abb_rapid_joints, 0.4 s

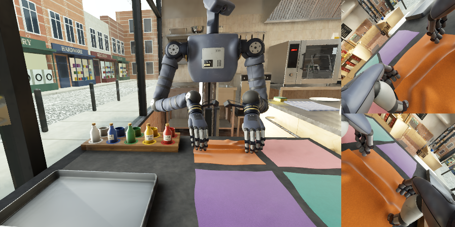R joints 11 19 -40 111 -2 -71 35, 483 -76 19, 10 1 -99, 98 19 10, 57, tips 15 9 124, 21 81 126, 4 82 125, -12 82 122, -28 85 109. L joints 4 12 -24 112 -1 -69 17, 492 110 19, 11 0 -99, -98 19 -11, 58, tips 15 -8 124, 21 -82 125, 4 -81 125, -12 -82 122, -28 -83 109. Torso joints 789. Base. Camera 1192 -116 325, -97 -12 -23, -12 99 -2
T_ROB_R: MoveAbsJ [11.2,19.4,-40.0,111.5,-2.0,-71.2,35.2], vmax, fine, tool0;
T_ROB_R: g_MoveTo 57.4;
T_ROB_R: Set_thumb [15.1,8.9,124.5];
T_ROB_R: Set_index [21.0,81.1,125.7];
T_ROB_R: Set_middle [3.8,81.6,125.5];
T_ROB_R: Set_ring [-12.5,81.7,121.7];
T_ROB_R: Set_little [-27.8,84.5,109.4];
T_ROB_L: MoveAbsJ [3.5,11.6,-24.5,111.8,-1.1,-68.8,17.3], vmax, fine, tool0;
T_ROB_L: g_MoveTo 58.4;
T_ROB_L: Set_thumb [14.6,-8.1,124.2];
T_ROB_L: Set_index [21.3,-81.6,125.3];
T_ROB_L: Set_middle [4.3,-81.4,125.5];
T_ROB_L: Set_ring [-12.3,-81.5,121.8];
T_ROB_L: Set_little [-27.7,-83.5,109.1];
Set_torso [788.6];
Set_base [0.0,0.0,0.0];

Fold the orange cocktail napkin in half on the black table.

T_ROB_R: MoveAbsJ [10.4,19.4,-40.4,111.6,-2.6,-70.9,35.6], vmax, fine, tool0;
T_ROB_R: g_MoveTo 82.6;
T_ROB_R: Set_thumb [16.5,-10.1,122.1];
T_ROB_R: Set_index [21.0,87.8,125.7];
T_ROB_R: Set_middle [3.8,87.8,125.5];
T_ROB_R: Set_ring [-12.5,87.8,121.7];
T_ROB_R: Set_little [-27.6,89.9,109.4];
T_ROB_L: MoveAbsJ [3.8,13.0,-26.0,111.6,-1.0,-68.4,19.3], vmax, fine, tool0;
T_ROB_L: g_MoveTo 79.8;
T_ROB_L: Set_thumb [16.7,7.9,122.2];
T_ROB_L: Set_index [21.3,-87.1,125.3];
T_ROB_L: Set_middle [4.3,-87.3,125.5];
T_ROB_L: Set_ring [-12.3,-88.2,121.8];
T_ROB_L: Set_little [-27.9,-89.6,109.1];
